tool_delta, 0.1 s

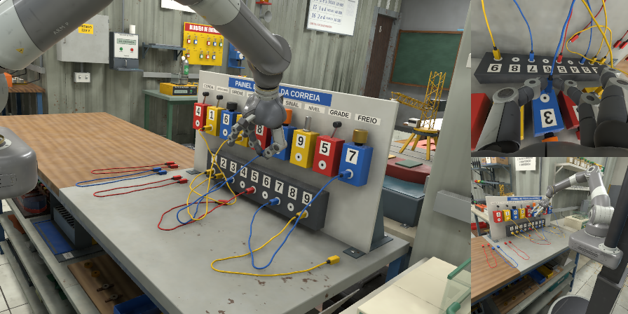R 99 255 1021, 8 91 40, -75 -21 63, 7, tips 0 -15 174, 30 95 176, 0 15 176, -30 94 176. Base. Camera 467, 2 27 96, 100 -9 0

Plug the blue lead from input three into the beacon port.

R489498506501499500493t500528484i500500500m500458474r500500500 B500500500
